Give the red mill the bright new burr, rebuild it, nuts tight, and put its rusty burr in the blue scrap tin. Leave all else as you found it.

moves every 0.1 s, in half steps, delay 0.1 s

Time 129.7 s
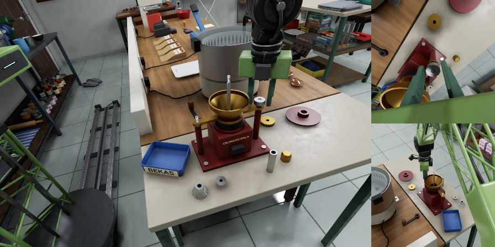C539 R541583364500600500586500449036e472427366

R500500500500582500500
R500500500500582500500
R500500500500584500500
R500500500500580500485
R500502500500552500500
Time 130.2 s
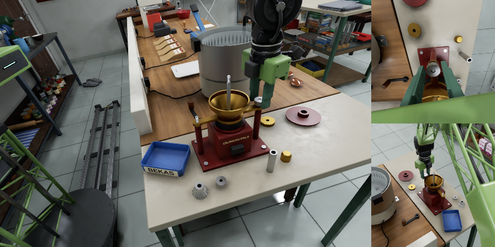C539 R541583364500600500527500404035e472427366

R500500500500520500500
R500500500
hold
R500500500499500501492
hold
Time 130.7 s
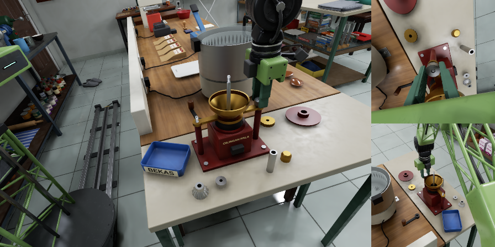C539 R541583364500600500518500402028e472427366

hold
R500500500500464500500
R500500500500430500500
R500500500500416500500
R500500500500416500500
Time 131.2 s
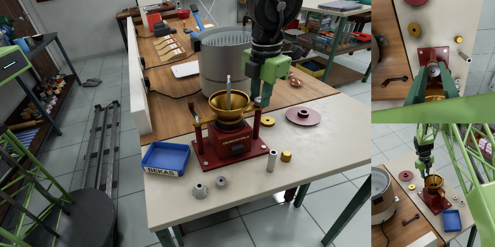C539 R541583364500600500555500417028e472427366

R500500500500416500500
R500500500500416500500
R500500500500416500500
R500500500500416500500
R500500500500416500500
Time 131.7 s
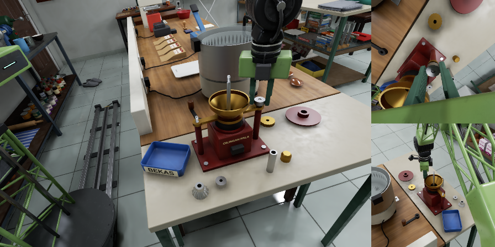C539 R541583364500600500598500480028e472427366

R500500500500416500500
R500500500500416500500
R500500500500416500500
R500500500500416500500
R500500500500416500500
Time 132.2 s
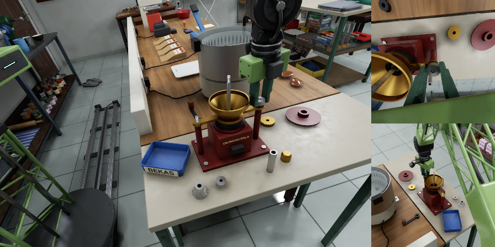C539 R541583364500600500584500554028e472427366

R500500500500416500500
R500500500500416500500
R500500500500416500500
R500500500500416500500
R500500500500416500500
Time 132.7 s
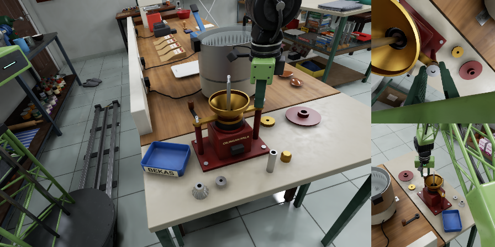C539 R541583364500600500522500598028e472427366

R500500500500416500500
R500500500500416500500
R500500500500416500500
R500500500500416500500
R500500500500416500500
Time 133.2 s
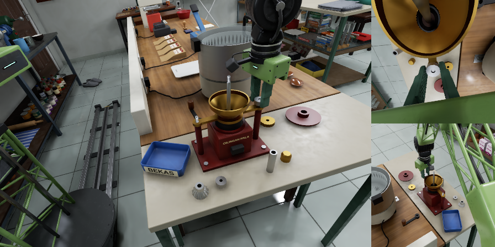C539 R541583364500600500447500585028e472427366

R500500500500414500500
R500500500500414500500
R500500500500416500500
R500500500500416500500
R500500500500416500500
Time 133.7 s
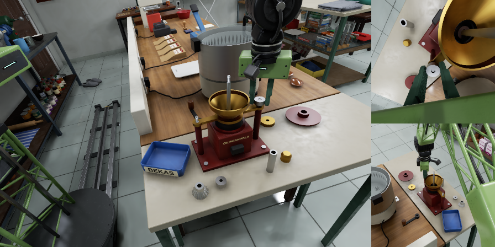C539 R541583364500600500403500522028e472427366

R500500500500416500500
R500500500500416500500
R500500500500416500500
R500500500500416500500
R500500500500416500500
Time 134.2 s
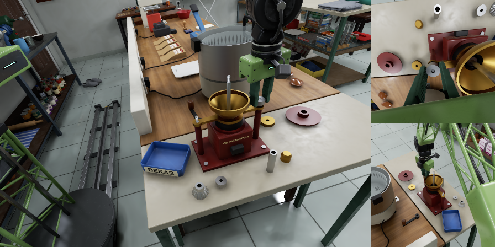C539 R541583364500600500415500447028e472427366

R500500500500416500500
R500500500500416500500
R500500500500416500500
R500500500500434500500
R500500500500468500500
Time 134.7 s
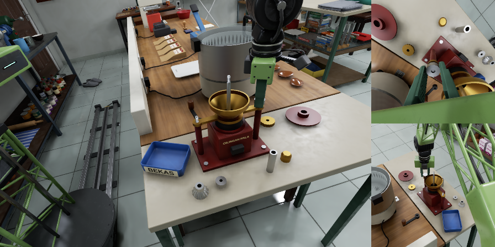C539 R541583364500600500472500404028e472427366

hold
hold
R500500500500500500510
R500500500500500500508
hold
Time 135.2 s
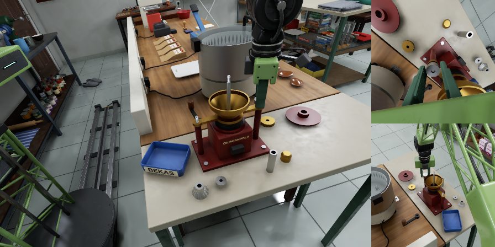C539 R541583364500600500475500403037e472427366

hold
R500500500500506500500
R500500500500534500500
R500500500500564500500
R500500500500580500500
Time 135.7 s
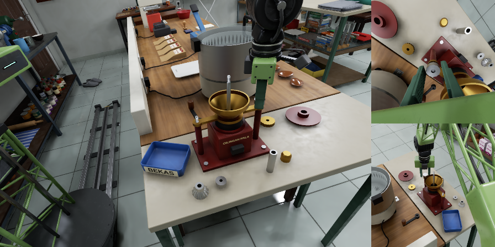C539 R541583364500600500453500412036e472427366

R500500500500584500500
R500500500500584500500
R500500500500582500500
R500500500500582500500
R500500500500584500500
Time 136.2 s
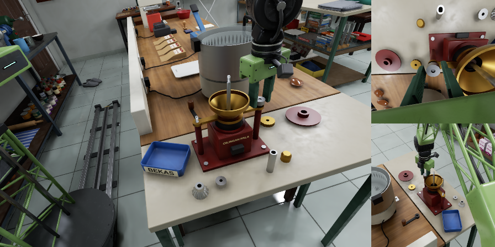C539 R541583364500600500405500470036e472427366

R500500500500584500500
R500500500500584500500
R500500500499584501500
R500500500499582501500
R500500500500582500500
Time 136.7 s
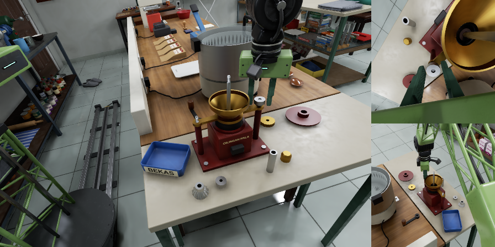C539 R541583364500600500411500545036e472427366

R500500500500584500500
R500500500500584500500
R500500500500582500500
R500500500500582500500
R500500500500584500500
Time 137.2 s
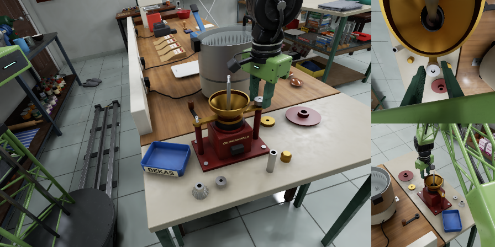C539 R541583363500600500468500595036e472427366

R500500500500584500500
R500500500500584500500
R500500500500584500500
R500500500500582500500
R500500500500582500500
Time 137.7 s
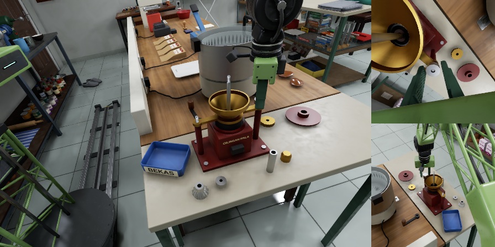C539 R541583364500600500543500590036e472427366

R500500500500584500500
R500500500500584500500
R500500500500582500500
R500500500500582500500
R500500500500584500500
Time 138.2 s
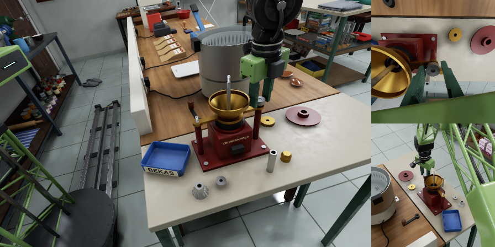C539 R541583364500600500594500535036e472427366

R500500500500584500500
R500500500500584500500
R500500500500584500500
R500500500500582500500
R500500500500582500500
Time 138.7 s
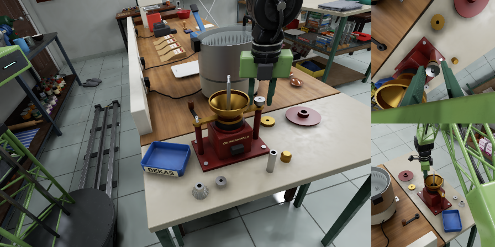C539 R541583364500600500591500459036e472427366

R500500500500584500500
R500500500500584500500
R500500500500582500500
R500500500500582500500
R500500500500574500485
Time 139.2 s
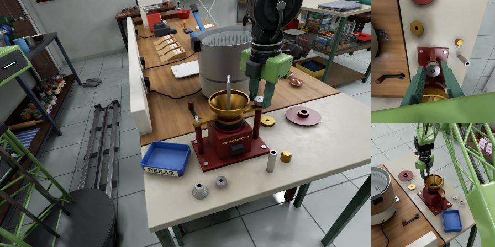C539 R541583364500600500537500407036e472427366

R500500500500542500500
R500500500499514501500
hold
hold
R500500500501498499492
